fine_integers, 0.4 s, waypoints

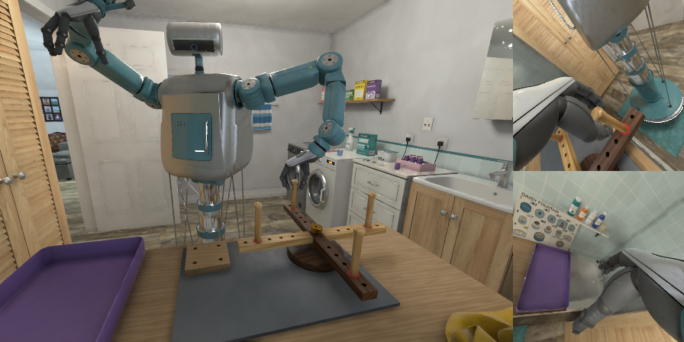R 469 -57 570, 0 0 -100, 100 0 0, 96, tips 15 -12 123, 21 106 124, 4 106 125. L 126 443 173, -2 -4 -100, -24 97 -3, 32, tips 15 -24 125, 24 -71 126, 7 -71 126. Base. Camera 914 590 431, -91 -34 -25, -35 94 0
46928,-5716,57028,-22212,-22212,-5,9600,1501,-1199,12308,2122,10561,12426,403,10631,12533,12641,44347,17303,3830,-30931,532,3240,1468,-2351,12475,2406,-7090,12598,690,-7091,12576,0,0,0

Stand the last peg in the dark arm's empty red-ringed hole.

46903,-5727,57012,-22208,-22216,-12,9600,1500,-1198,12309,2123,10560,12426,403,10630,12534,13450,44932,23776,3834,-30935,529,4396,1470,-1794,12465,2406,-7585,12593,687,-7559,12574,16,-6,0
